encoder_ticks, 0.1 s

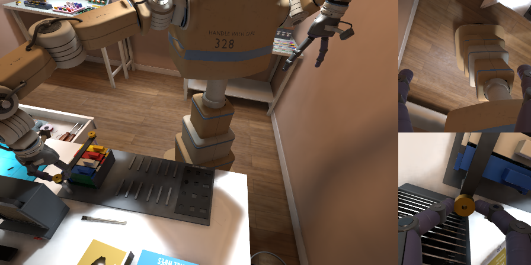R joints 51 73 -59 41 -77 -2 -22, 260 -685 122, -1 0 -100, 22 97 0, 21, tips 0 -19 146, 0 18 146. L joints 143 20 -103 119 -69 46 -78, 281 144 438, 0 0 -100, 0 -100 0, 126, tips 0 75 146, 0 -74 147. Torso joints 569. Base. Camera 682 -431 689, -61 33 -72, 38 92 11
2630,2879,1377,2518,1167,2026,1796,21,0,-19,146,0,18,146,3676,2273,875,3404,1267,2566,1166,126,0,75,146,0,-74,147,569,0,0,2048

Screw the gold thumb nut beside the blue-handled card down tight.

2596,2870,1452,2499,1152,1988,2122,5,0,-4,139,0,-4,136,3676,2273,875,3404,1267,2566,1165,126,0,75,146,0,-74,147,569,0,0,2048
